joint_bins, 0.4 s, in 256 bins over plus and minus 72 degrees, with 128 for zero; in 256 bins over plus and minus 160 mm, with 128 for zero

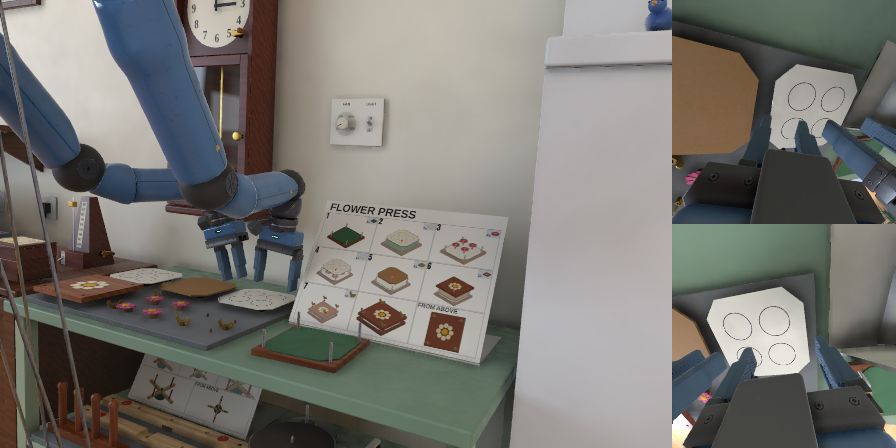R joints -9 30 64 6 -93 7, 606 -114 817, 0 11 -99, 3 -99 -11, 82. L joints -16 32 59 16 -86 17, 602 3 816, 1 -30 -96, 3 -95 30, 35. Torso joints 687. Base. Camera -423 -821 1105, 87 47 -12, 48 -88 5

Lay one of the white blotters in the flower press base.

128 128 124 128 132 128 222 128 128 124 128 131 127 94 128 128 128 128
